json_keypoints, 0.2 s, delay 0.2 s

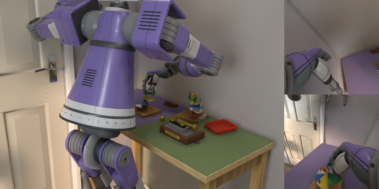R 408 114 925, -43 28 -86, 28 95 17, 11, tips 15 30 124, 24 55 125, 6 58 125, -10 41 61. L 423 399 1178, 0 0 -100, -100 0 0, 96, tips 15 12 123, 21 -106 124, 4 -106 125, -13 -107 122. Base. Camera -916 -731 1420, 79 52 -32, 55 -83 1
{"right": {"points": [459.2, 80.5, 1028.3, 403.6, 99.3, 922.5, 412.0, 128.4, 927.6], "thumb": [15.0, 30.5, 124.3], "index": [23.6, 54.7, 125.2], "middle": [6.3, 57.6, 125.3], "ring": [-9.7, 41.2, 60.6]}, "left": {"points": [423.2, 399.3, 1297.7, 365.2, 399.3, 1177.8, 481.2, 399.3, 1177.7], "thumb": [15.0, 12.0, 123.1], "index": [21.1, -105.7, 124.2], "middle": [4.0, -106.2, 125.3], "ring": [-12.5, -106.9, 121.5]}, "base": [0.0, 0.0, 0.000]}

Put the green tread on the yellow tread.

{"right": {"points": [458.8, 78.3, 1026.2, 404.7, 102.3, 921.4, 410.2, 121.2, 924.7], "thumb": [14.8, 34.4, 123.3], "index": [23.5, 54.4, 125.1], "middle": [6.1, 54.7, 124.3], "ring": [-9.7, 41.3, 60.5]}, "left": {"points": [423.3, 399.4, 1297.9, 365.2, 399.4, 1177.9, 481.2, 399.4, 1177.9]}, "base": [-0.1, 0.1, 0.000]}
